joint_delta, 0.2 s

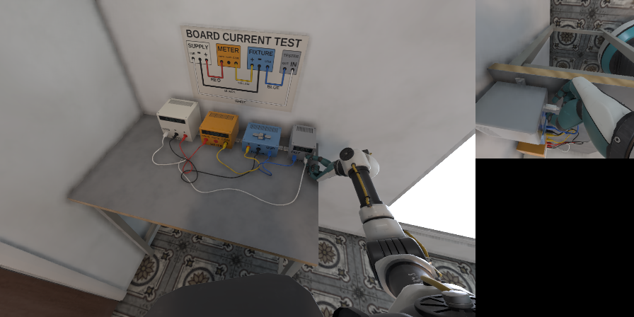R joints 20 32 70 66 -65 130, 572 -381 39, 81 56 -15, -18 0 -98, 13, tips 14 27 124, 15 66 125, 7 43 67, -10 41 60, -22 41 54. Torso joints 435. Base. Head -8 49. Camera 70 -16 685, 65 -9 -75, -14 -99 0

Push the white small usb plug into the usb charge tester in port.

R485524506528502493500t501500500i500500501m500500507r500499505l501498505 B500500500
